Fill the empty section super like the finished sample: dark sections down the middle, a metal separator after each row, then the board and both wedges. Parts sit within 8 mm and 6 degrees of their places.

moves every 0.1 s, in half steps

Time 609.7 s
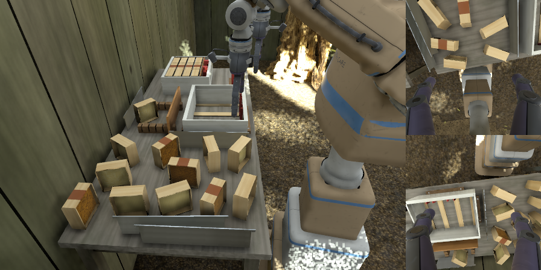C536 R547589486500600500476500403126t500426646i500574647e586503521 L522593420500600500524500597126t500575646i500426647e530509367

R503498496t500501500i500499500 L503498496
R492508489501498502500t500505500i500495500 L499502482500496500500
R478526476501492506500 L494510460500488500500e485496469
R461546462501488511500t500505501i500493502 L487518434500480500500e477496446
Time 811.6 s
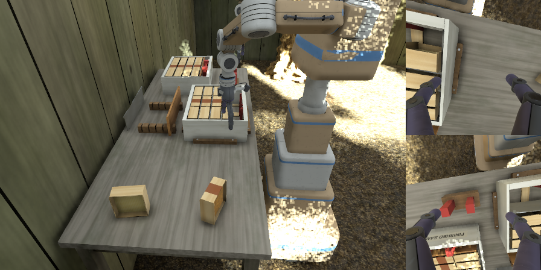C536 R543624599500600500475500403111t500436646i500564646e578534639 L518641467501600497517497401111t500564646i500436646e536540432

B515531576
B516532579
B516532578
B515530574
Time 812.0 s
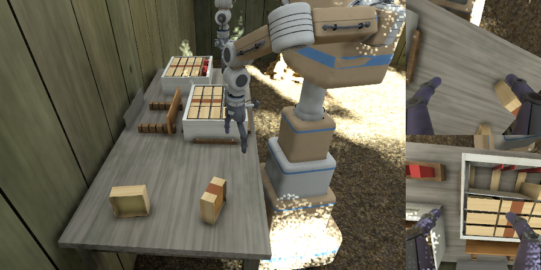C536 R517624565500600500498500400111t500436646i500564646e542534613 L524641431501600498539497408111t500564646i500436646e549540402

B514528568
B512525562
B511522554
B509518544
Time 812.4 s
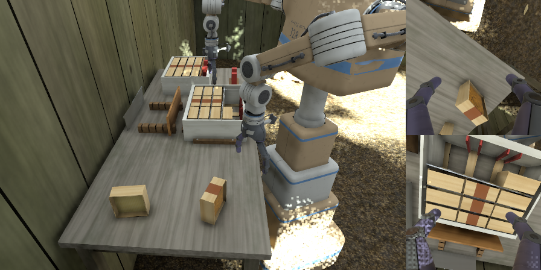C536 R504624536500600500515500401111t500436646i500564646e519534586 L534641406501600498555498416111t500564646i500436646e565540380

B507513533
B505508521
B502503509
B503502508
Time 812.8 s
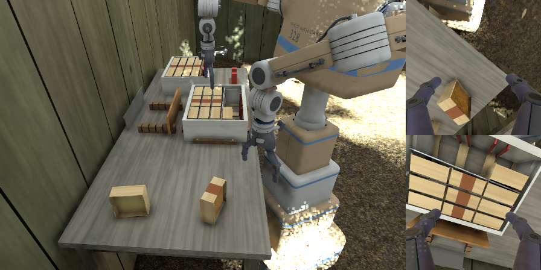C536 R501624527500600500521500402111t500436646i500564646e511534575 L538641398502600498559498420111t500564646i500436646e572540373

B507502516
B512504529
B517507541
B521509550
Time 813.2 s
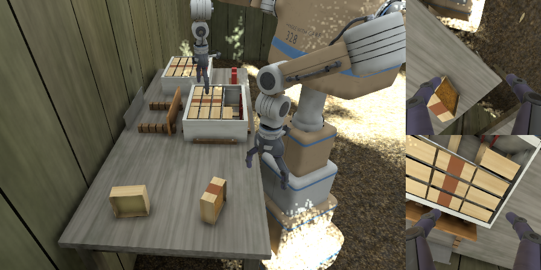C536 R492624512500600500530500405111t500436646i500564646e501534563 L542641388502600498567497426111t500564646i500436646e577540367

B525510559
B528512568
B529513572
B531514576
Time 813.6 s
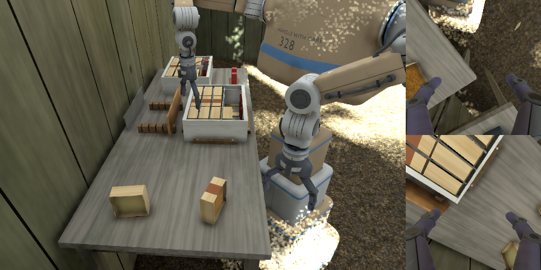C536 R480624478500600500549500413111t500436646i500564646e479534531 L554641366502600499581497441111t500564646i500436646e592540354

B532514578
B532514578
B531513575
B529512569
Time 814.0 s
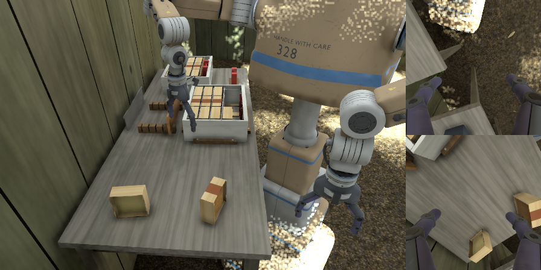C536 R475624438500600500568500426111t500436646i500564646e461534490 L573641346503600499592497461111t500564646i500436646e613540343

B527511564
B523510556
B519508547
B514506535
